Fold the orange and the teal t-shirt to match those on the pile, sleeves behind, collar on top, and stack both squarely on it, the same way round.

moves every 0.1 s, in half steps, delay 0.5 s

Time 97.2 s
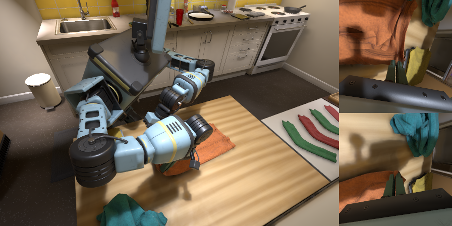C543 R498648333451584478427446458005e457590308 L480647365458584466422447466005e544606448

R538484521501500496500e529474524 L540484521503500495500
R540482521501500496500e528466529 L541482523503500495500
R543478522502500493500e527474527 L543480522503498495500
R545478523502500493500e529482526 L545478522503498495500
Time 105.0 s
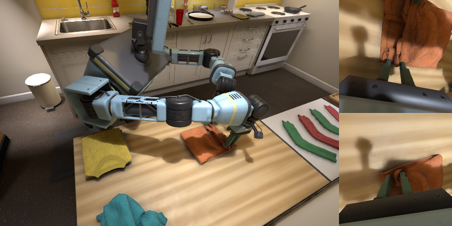C543 R571658371475596484416471455026e509602365 L554657403479595476414471458026e562610493

R523496512507500487500 L523498512507500487500
R523494512507500487500 L521494512507498487500
R520490510507500487500 L520490510507498487500
R512486505505500490500 L513488507505498490500
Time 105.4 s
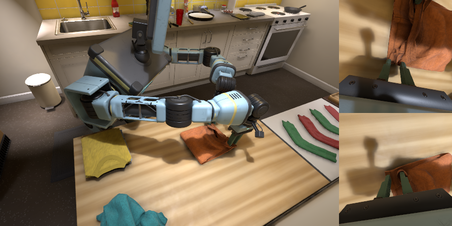C543 R575658373483598489414479454026e508601364 L558658405488597480412480456026e562607493

R505484503504500492500 L505484503504498492500
R500478500505500494500 L500478500505500494500
R497472497505500496500 L497470497503500495500
R492464496505500496500e487470479 L492466494503500495500e498490494
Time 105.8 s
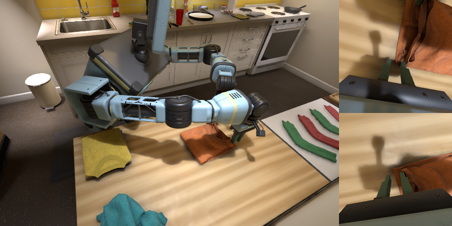C543 R580657376493600494412491453026e508601363 L563657408497599485412491454026e561604493

R488462495 L488464495
R492474496502500499500 L492476496e496476495
R497492499 L497490499
hold
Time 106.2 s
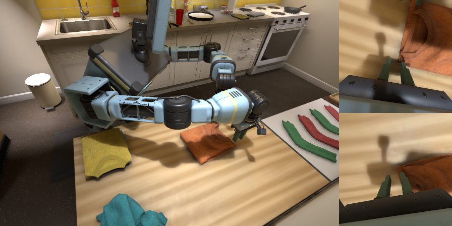C543 R581654377499600497412498453026e507598359 L564653409504599488412498453026e561601492

hold
hold
hold
R492502496500500500524 L494504495500500500524
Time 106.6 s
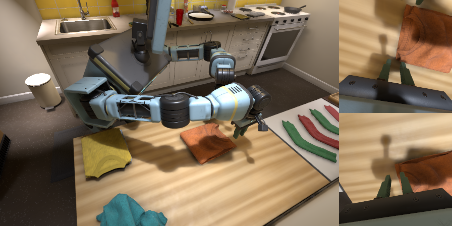C543 R580647376501600500412500453026e504593356 L562647408506599489412500453026e560597490

R485508492 L486508490
R477510488 L479510486502500499500
R473512488 L476512484
R473514488 L476514483
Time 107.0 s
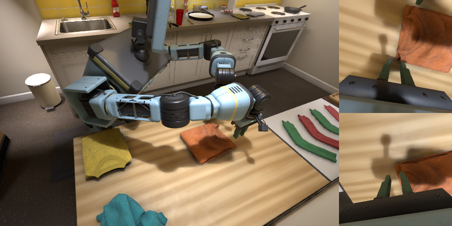C543 R580647376501600500412501453026e504593356 L562647408506599489412500453026e560596490

R475516487 L476516484
R477518488 L479518486501500502500
R481518491 L484518488
R487520493 L491518492
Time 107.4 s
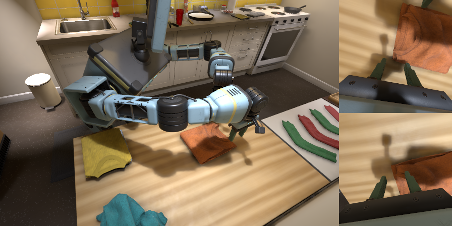C543 R576648374501600500412501453050e502592351 L559648405506599490412501453050e560597488

R492522494 L494520495502500499500
R494524495 L495522497503500501500
R495522497 L495522497
R496522499 L497520497
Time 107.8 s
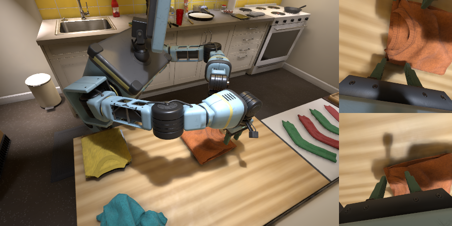C543 R571652371501600500412501453050e499592344 L554652402505599491412500453050e559598484

R497520499 L497520499e500504494
R497520499 L497520499e500504494
R497518499 L499518498e500508494
R500514500 L500514500e499504498
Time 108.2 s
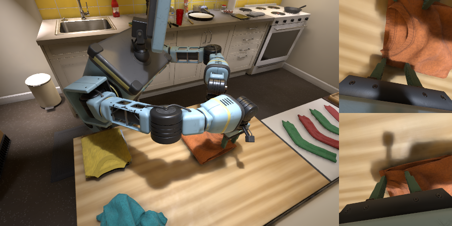C543 R569657370501600500412501453050e497593341 L553656401505600492412501453050e559600482

R500514500 L500516500503500501500
R500512500 L500516500
hold
hold
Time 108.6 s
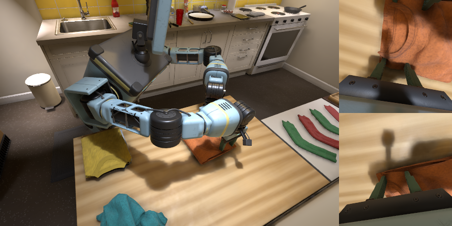C543 R568661370501600500412501453050e497596340 L553660401505600492412501453050e560602482

hold
hold
hold
hold
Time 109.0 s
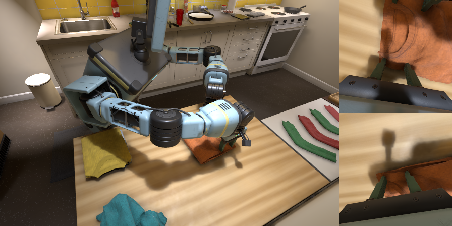C543 R568662370501600500412501453050e497596340 L553661401505600492412500453049e559602481

R500508500500500500494 L500512500502500499494
R500506500500500500490 L500510500502500499490
hold
hold
R502508499500500500493 L503510501500500500493
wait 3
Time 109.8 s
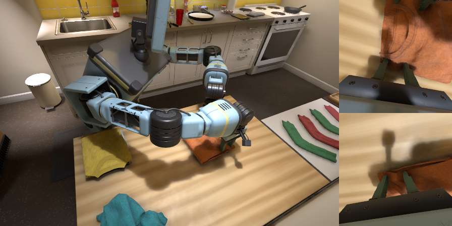C543 R568662370501600500412501453040e497596340 L552661400505600492412501453040e559602481

R502508499502500499495 L501512502503500501494
hold
L503512501502500499500
hold
R502508499500500500493 L501510504502500499494
